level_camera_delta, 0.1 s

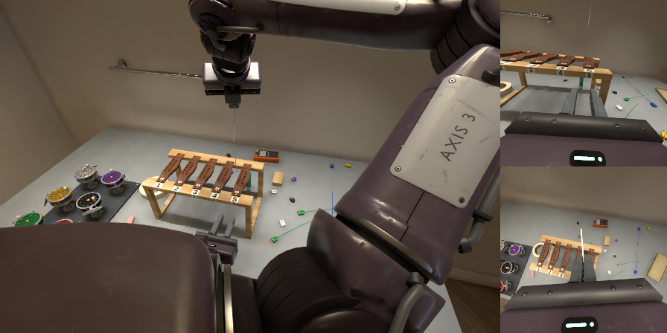R -39 254 541, -3 80 60, 100 0 6, 1. L -68 563 431, 24 8 97, 97 0 -24, 24. Base. Camera 701, 0 64 77, 100 0 0

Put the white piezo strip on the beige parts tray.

R534499509498506506502 L500500500500500500500 B500500500
